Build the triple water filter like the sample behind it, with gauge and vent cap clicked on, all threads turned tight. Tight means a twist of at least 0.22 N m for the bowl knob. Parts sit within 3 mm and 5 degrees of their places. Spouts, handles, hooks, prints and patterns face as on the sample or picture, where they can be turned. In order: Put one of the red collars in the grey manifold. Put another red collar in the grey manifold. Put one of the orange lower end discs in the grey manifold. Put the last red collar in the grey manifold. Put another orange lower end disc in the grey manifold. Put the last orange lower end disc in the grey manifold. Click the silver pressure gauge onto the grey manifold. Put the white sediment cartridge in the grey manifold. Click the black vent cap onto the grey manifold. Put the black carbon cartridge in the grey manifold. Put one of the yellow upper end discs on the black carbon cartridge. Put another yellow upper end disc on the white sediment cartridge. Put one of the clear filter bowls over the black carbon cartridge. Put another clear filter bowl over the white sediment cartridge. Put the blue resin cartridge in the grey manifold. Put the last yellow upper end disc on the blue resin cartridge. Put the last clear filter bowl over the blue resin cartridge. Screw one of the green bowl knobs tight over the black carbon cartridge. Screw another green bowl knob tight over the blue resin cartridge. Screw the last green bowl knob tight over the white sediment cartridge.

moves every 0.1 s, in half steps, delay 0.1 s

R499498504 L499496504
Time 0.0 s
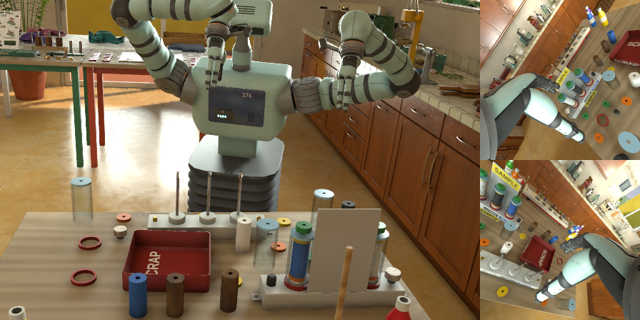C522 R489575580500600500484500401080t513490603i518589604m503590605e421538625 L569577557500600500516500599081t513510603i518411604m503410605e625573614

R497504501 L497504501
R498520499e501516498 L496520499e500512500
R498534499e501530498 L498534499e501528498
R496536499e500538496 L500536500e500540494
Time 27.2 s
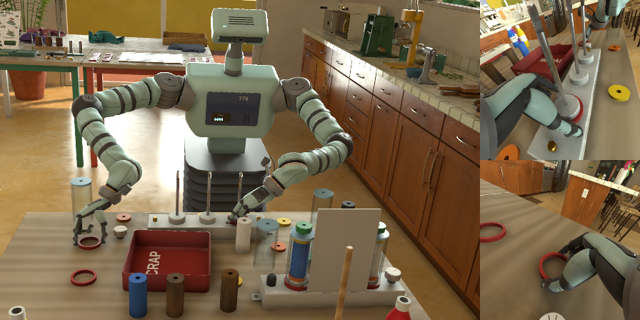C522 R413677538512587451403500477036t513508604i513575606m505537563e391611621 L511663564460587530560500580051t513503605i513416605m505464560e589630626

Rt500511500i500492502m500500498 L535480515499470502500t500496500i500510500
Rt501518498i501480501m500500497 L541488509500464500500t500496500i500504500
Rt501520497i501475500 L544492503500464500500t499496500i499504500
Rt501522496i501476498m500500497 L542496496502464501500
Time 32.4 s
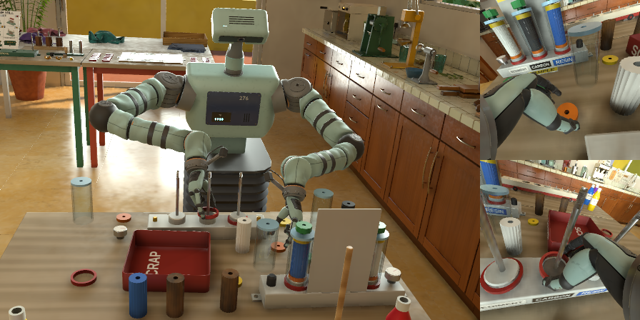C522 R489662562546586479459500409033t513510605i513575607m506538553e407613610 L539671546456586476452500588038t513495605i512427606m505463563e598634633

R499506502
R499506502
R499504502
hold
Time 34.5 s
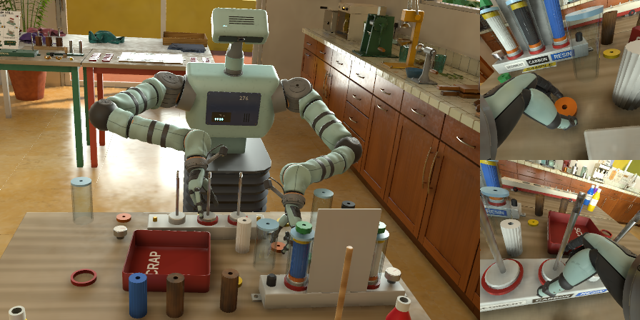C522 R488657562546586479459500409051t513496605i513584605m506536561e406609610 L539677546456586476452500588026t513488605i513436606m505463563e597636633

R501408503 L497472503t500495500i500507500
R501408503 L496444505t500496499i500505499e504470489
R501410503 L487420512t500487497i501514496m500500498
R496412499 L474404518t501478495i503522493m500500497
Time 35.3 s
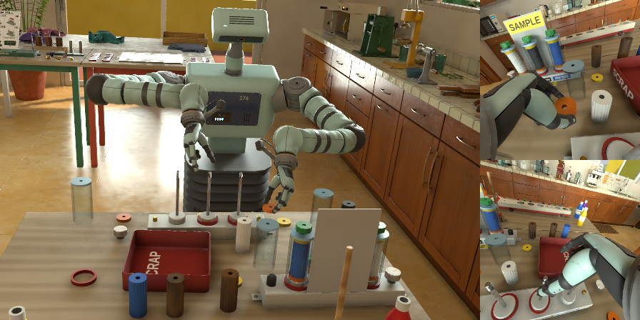C522 R479627553545585475452500412050t513496605i513582605m506537562e402594613 L527643553456586476452500588021t513486604i512440605m505463558e596621627

R421528436498520495500e473520515 L446414535m500500497
R423534437496520494500e478520513 L443416538
R425536438495520496500 L442426542
R427540438497520497500 L444446541m500500498
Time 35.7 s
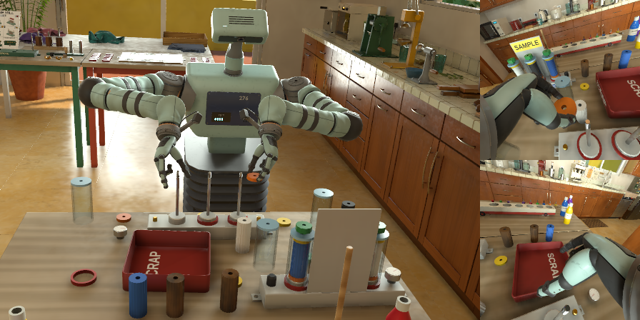C522 R464634540545583468441501420050t513496605i513582605m506537562e397598616 L516628560456586476452500588021t513485604i512440605m505463556e589610622

R427540438497520497500 L462484526
R429542439494520498500 L482516513
R431546440494520498500 L496516505m500499498
R431546440494520498500 L503504503
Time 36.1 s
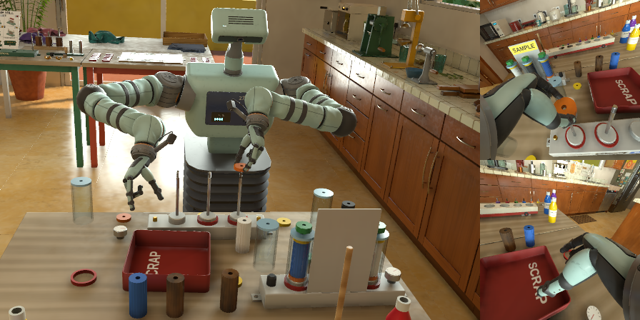C522 R447644525541581459429501429050t513496605i513582605m506537562e397605616 L510628564456586476452500588021t513485604i512440605m505463554e586609621

R431546440494520498500
R432548442495520496500
R432550442494520498500e534532478 L501498503
R436552444494520498500e544534474
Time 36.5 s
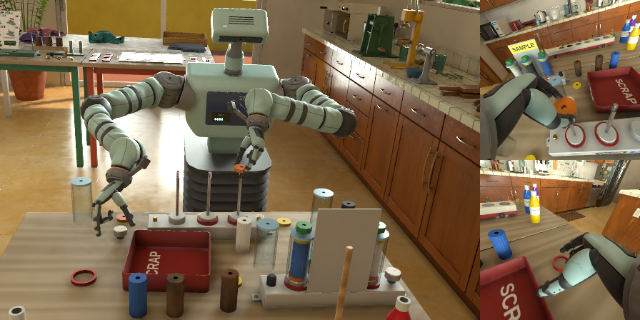C522 R431655511537579451420501441050t513496605i513582605m506537562e401611613 L510628564456586476452500588022t513485604i512440605m505462553e586609621

R441556448494520498500e553542473
R450558456494518498500e564544473
R469552474496512500500
R488540491496508500500
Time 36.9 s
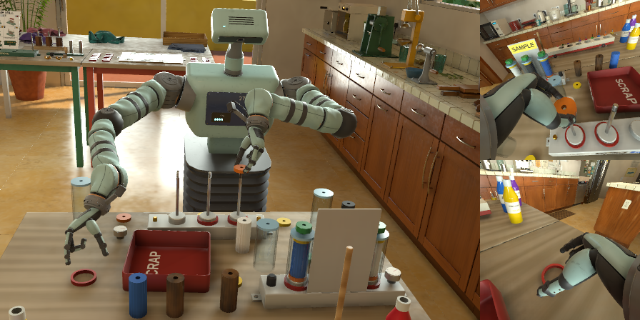C522 R420668500532577445413501451050t513496605i513582605m506537562e411619609 L510628564456587476452500588022t513485604i512440605m505462553e586609621

R497520501
hold
hold
hold
hold
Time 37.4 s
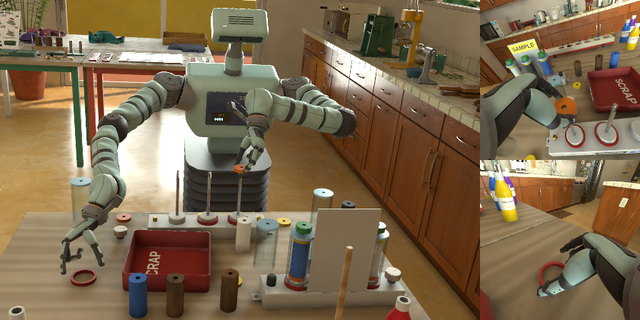C522 R419671500531576443412500452050t513496605i513582605m506537562e413621608 L510628564456586476452500588022t513485604i512440605m505462553e586609621

R505496504
hold
R504494506
hold
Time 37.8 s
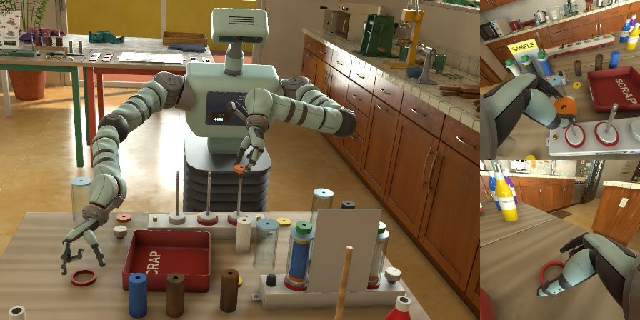C522 R420671500531576443412500452050t513496605i513582605m506537562e413621608 L510628564456586476452500588022t513485604i512440605m505462553e586609621

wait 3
L501498503
L501502503
L501506503
L501506503
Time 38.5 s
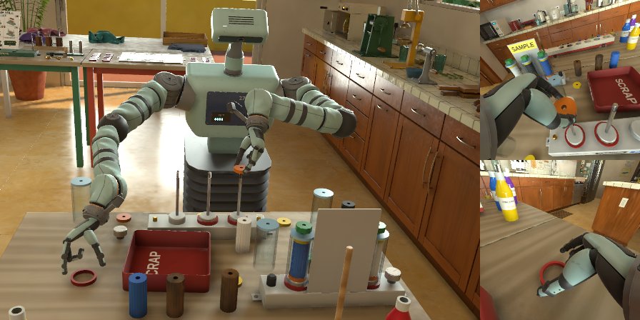C522 R420671500531576443412500452050t513496605i513582605m506537562e413621608 L510629564456587476452500588022t513485604i512440605m505462553e586610621

L501506503
L501504503t500475493
hold
L501498503
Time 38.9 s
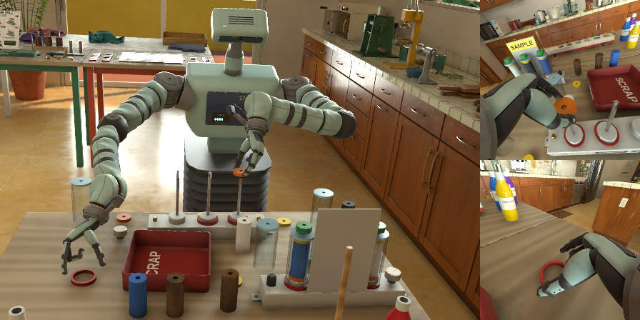C522 R420671500531576443412500452050t513496605i513582605m506537562e413621608 L510631564456587476452500588022t512485604i512440605m505462553e586611621

hold
hold
R500508504 L503518503
R500520504t500502500i500497500 L503542503
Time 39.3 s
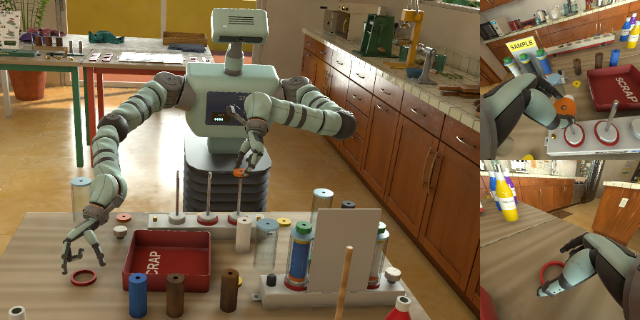C522 R420671500531576443412500452050t513496605i513582605m506537562e414622608 L510631563456586476452500588022t511485604i512440605m505462553e586612621

R503524503t500508500i500491500 L501558503
R501520503t500511500i500488500 L501568503t503475494i504525492
R502508505t500511500i500488500 L501572503
Rt500510500i500489500 L501572503
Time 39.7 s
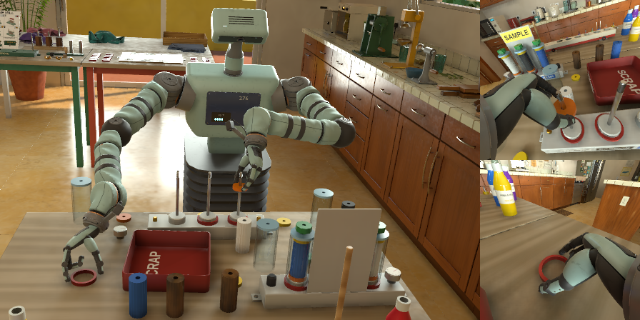C522 R420677500531576443412500452038t513504605i513573605m506537562e416625608 L510646563456587476452500588022t511485604i512440605m505462553e587622623

R502496505t499503500i500495500 L503564503
Rt500513500i501487499m500500498 L503554503
R502496505t501522498i502478497m500500497 L501538503
Rt501525497i502476496 L501522503t501480496i503518495
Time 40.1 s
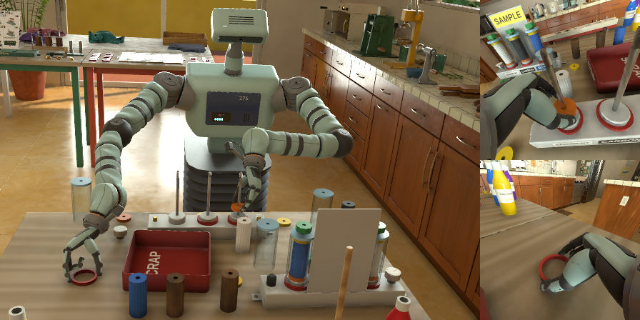C522 R420677500531576443412500452036t513505605i513570605m506537561e416625608 L510660564456587476452500588022t512486605i512440605m505462553e586630625

Rt501527496i502475495m500500497 L501510503t500493499i501506499
Rm500500497 Lt500501500i500499500
Lt500501500i500499500
Rm500500497 Lt500502500i500499500
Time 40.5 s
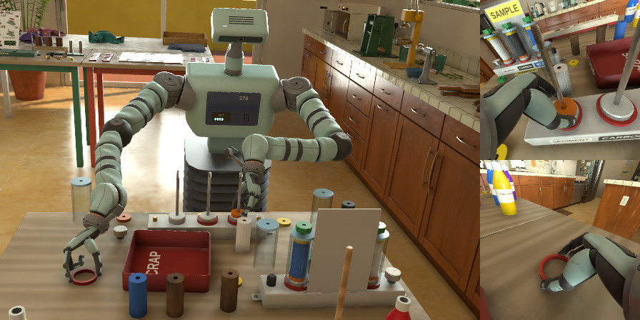C522 R420677500531576443412500452034t513506605i513570605m506537556e416625608 L510662564456586476452500588026t512488605i512438605m505462553e586631625

Lt500502500i500498500
Lt500505500i500494500m500500502
Rt501525496m500500498 Lt500509500i500489500m500501505
Lt501506500i501490500m500502506
Li501494500m500501506
Rm500501499 Lm500500505
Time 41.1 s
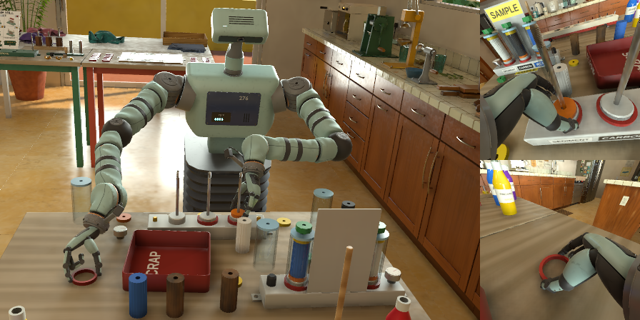C522 R420677500531576443412500452034t513506605i513570605m506537553e416625608 L510662564456586476452500588037t513495605i512427605m505464558e586631625

hold
R502492505
R505472510500498500500 Lm500500501
R513448518500494500500
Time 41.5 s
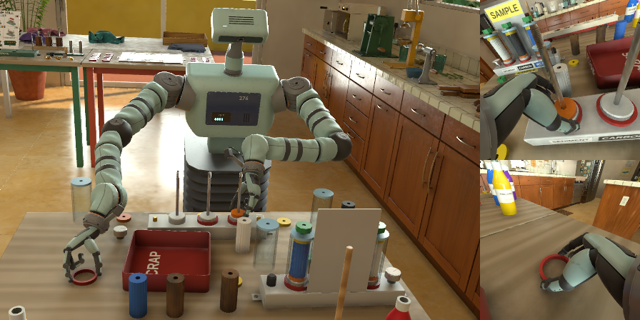C522 R420676500531576443412500452035t513506605i513570605m506538553e414624608 L510662563456586476452500588038t513496605i513427605m505464562e586631625

R527432536500488500500
R542424554500484500500e437454526 L503492503
R549424563500484500500e443452528 L508474501
R555428565500482500500e454458526 L520456499e514472497
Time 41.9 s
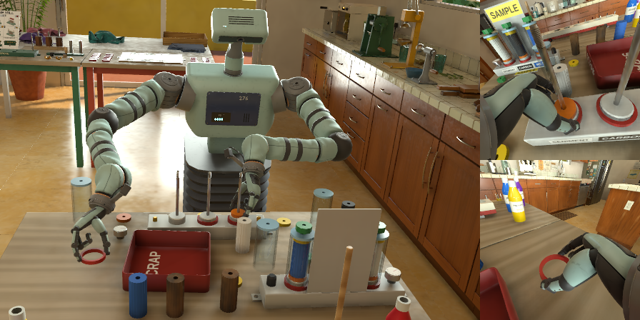C522 R426662509536576446417499444035t513506605i513570605m506538553e400614614 L510661563456587476452500588038t513496605i513427605m505464562e587629625

R556432566502482501500 L547452490500502500500e537466505
R556432566503482499500 L576452479500504500500
R558434569501482498500 L592464477500504500500
R558436569500482500500 L597476474500504500500
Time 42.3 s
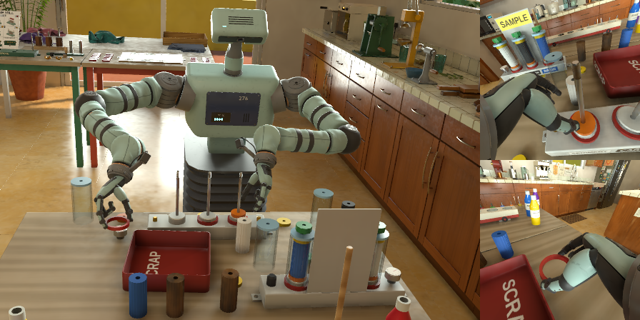C522 R438647523542576451425500434035t513506605i513570605m506538553e392606620 L522652560455587477454500589038t513496605i513427605m505464562e598623629

R558440569502482501500 L599486475500504500500
R557440570503482499500 L601496476500504500500
R559442571501482498500 L599502475500504500500
R561444572500482500500 L598508477500504500500
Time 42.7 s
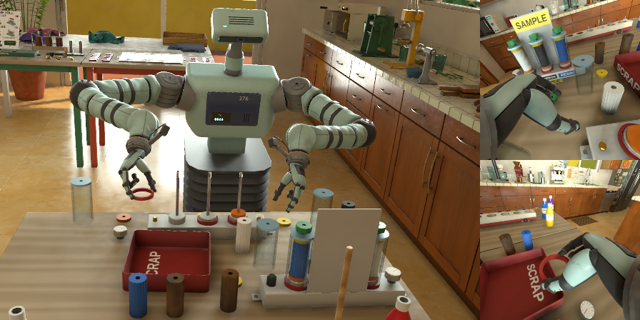C522 R451635539548576457434500425035t513506605i513570605m506538553e388599624 L545650554455587479457499590038t513496605i513427605m505464562e610621637

R561450572502480501500e497470507 L598514479500504500500
R561458572503482499500 L598516479498504499500
R550488559501486498500 L597522481
R539524544500488500500 L595528484500502500500
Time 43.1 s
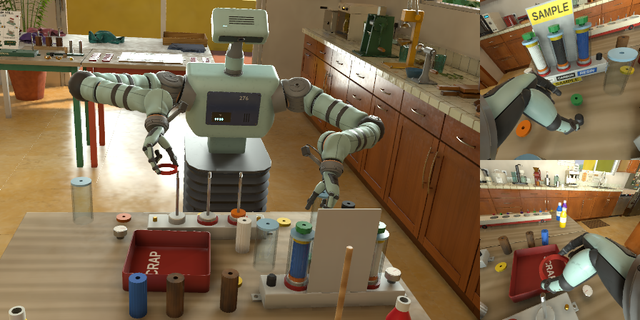C522 R463625554553576463444500417035t513506605i513570605m506538553e388594626 L567654549454586480460500592038t513496605i513427605m505464562e617621645

R521554525 L592532488500504500500
R505570508 L590536493498504499500
R501576503 L582544503499504497500
R499578502 L568548513e509514516
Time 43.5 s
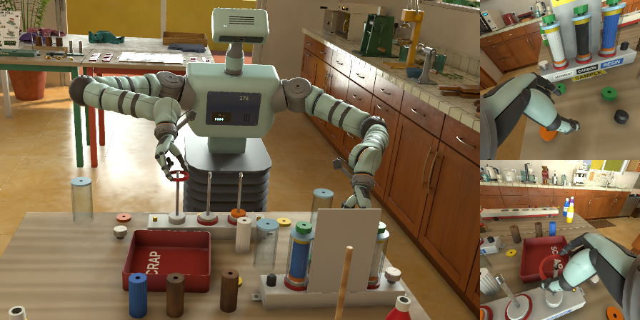C522 R467639559554577466447500415035t513506605i513570605m506538553e388602624 L587662547453586481463500593038t513496605i513427605m505464562e620624650

R499578502 L541540515500502500500
R499574502e507538492 L516530515
R497560501e507528494 L503516510
R497542503e505528498
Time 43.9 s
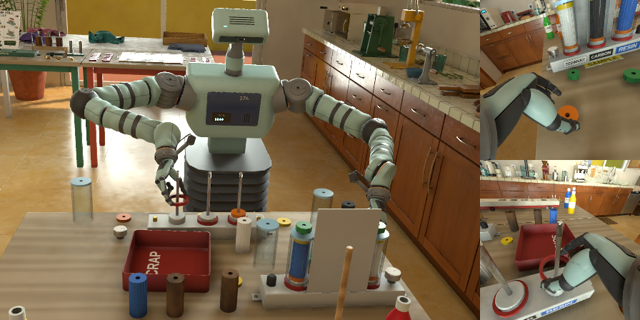C522 R467656559555577466447500415035t513506605i513570605m506538553e389610623 L595671550453586482464500593038t513496605i513427605m505464562e621626653

R499522504
hold
L499498502
hold
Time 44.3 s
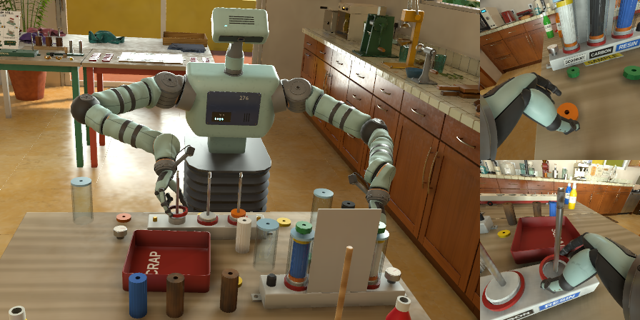C522 R467661559555577466447500415035t513506605i513570605m506538553e389612623 L595671550453587482464500593038t513496605i513427605m505464562e621626653

hold
hold
R497496501 L497496503
R496496500
L497496501
